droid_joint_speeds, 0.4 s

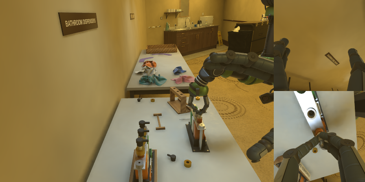R joints -26 -6 117 -22 -83 -142, 429 -90 192, -8 3 -100, -96 26 9, 0, tips 0 -9 145, 12 8 147, -12 7 147. L joints 35 3 141 -11 -87 -46, 512 495 521, 96 28 -8, -25 64 -73, 126, tips 0 75 145, 12 -74 147, -12 -74 147. Torso joints 788. Base. Camera 626 767 653, 11 -92 -37, -99 -10 -7

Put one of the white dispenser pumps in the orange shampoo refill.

[0.00, -0.02, -0.07, 0.00, 0.08, 0.03, 1.00, 0.000, 0.000, 0.000, 0.000, 0.000, 0.000, 0.000, 0.000, 0.000, 0.00, 0.00, 0.00, 0.00, 0.00, 0.00, 0.00, 0.000, 0.000, 0.000, 0.000, 0.000, 0.000, 0.000, 0.000, 0.000, 0.000, 0.000, 0.000, 0.000]
